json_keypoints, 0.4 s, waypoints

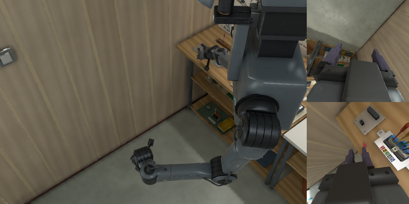R 205 -749 60, 34 -60 -73, -94 -28 -21, 26. L 446 103 135, 10 -28 -95, 90 -39 21, 94. Base. Camera 236 834 1496, 12 -63 -76, -99 -12 -6
{"right": {"points": [163.7, -677.2, 147.6, 226.0, -742.3, 65.1, 183.0, -755.0, 55.4]}, "left": {"points": [433.9, 136.5, 250.0, 496.7, 80.1, 147.4, 394.6, 124.9, 123.6]}, "base": [0.0, 0.0, 0.000]}

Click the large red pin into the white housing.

{"right": {"points": [150.0, -695.8, 120.7, 211.6, -758.7, 36.0, 171.4, -781.0, 35.8]}, "left": {"points": [434.1, 136.5, 250.2, 497.1, 80.2, 147.6, 395.0, 125.0, 123.7]}, "base": [-0.2, -0.2, 0.000]}
